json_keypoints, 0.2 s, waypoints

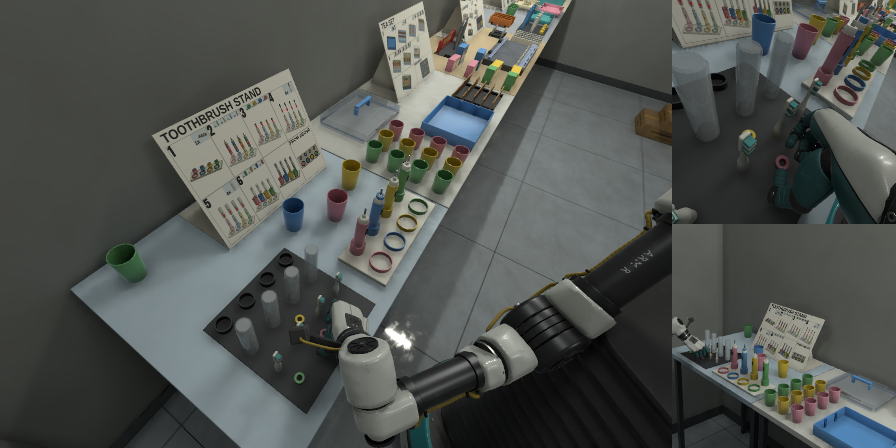R 547 -288 12, 30 -16 -94, -50 -87 0, 17, tips 17 25 106, 17 69 108, 6 44 74, -10 40 66, -21 39 60. Base. Camera 641 -60 643, -24 -60 -76, -95 29 8
{"arm": {"points": [511.2, -268.3, 124.6, 555.9, -272.0, 11.8, 537.5, -304.1, 11.6], "thumb": [16.7, 24.5, 106.1], "index": [16.9, 69.4, 107.7], "middle": [6.3, 43.6, 73.9], "ring": [-10.0, 39.9, 66.0], "little": [-21.1, 38.8, 59.7]}, "base": [0.0, 0.0, 0.000]}

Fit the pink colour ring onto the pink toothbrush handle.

{"arm": {"points": [509.8, -267.7, 116.5, 555.1, -271.9, 4.0, 536.9, -303.8, 3.8], "index": [17.5, 69.5, 107.5], "middle": [6.3, 43.6, 73.6], "ring": [-10.0, 39.9, 65.9], "little": [-20.9, 39.2, 59.5]}}
